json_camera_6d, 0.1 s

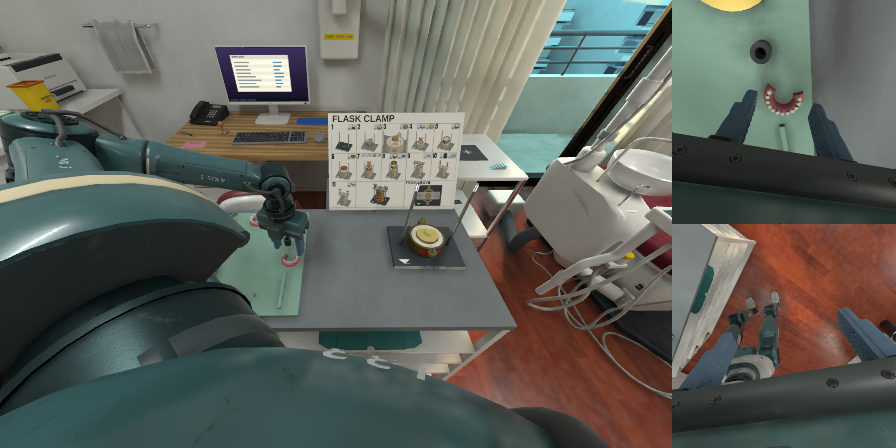R 455 70 28, 0 71 71, 74 47 -47, 110. L -124 61 633, 0 71 71, 94 24 -25, 57. Base. Head 42 45. Camera 545, 0 -71 -71
{"right": {"position": [0.455, 0.070, 0.028], "rotation": [0.671, -0.524, 0.524, 0.741, 0.474, -0.475], "gripper": 0.110}, "left": {"position": [-0.124, 0.061, 0.633], "rotation": [0.348, -0.666, 0.660, 0.937, 0.244, -0.248], "gripper": 0.057}, "base": [0.000, 0.000, 0.000], "head": [0.735, 0.785]}

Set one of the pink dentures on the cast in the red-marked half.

{"right": {"position": [0.455, 0.070, 0.028], "rotation": [0.671, -0.525, 0.524, 0.741, 0.474, -0.475], "gripper": 0.110}, "left": {"position": [-0.123, 0.076, 0.650], "rotation": [0.355, -0.662, 0.660, 0.935, 0.250, -0.253], "gripper": 0.057}, "base": [0.000, 0.000, 0.000], "head": [0.734, 0.785]}
